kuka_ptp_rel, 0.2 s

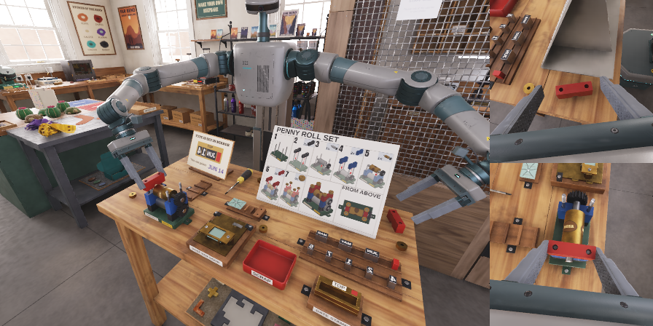R joints 83 21 -95 57 -64 64 -62, 768 -63 131, 0 50 -87, 100 0 0, 80. L joints 49 81 -80 45 -31 85 -123, 421 717 79, 23 -65 -72, -94 -33 1, 104. Torso joints 812. Base. Camera 1173 557 538, -76 -46 -46, -51 86 -1

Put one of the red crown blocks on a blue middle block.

R: PTP_REL {A1 -0.03, A2 0.02, A3 -0.09, A4 0.10, A5 0.01, A6 -0.14, A7 0.04}
R: GRIP(69.5)
L: PTP_REL {A1 -0.02, A2 0.03, A3 0.00, A4 0.05, A5 0.02, A6 -0.03, A7 -0.01}
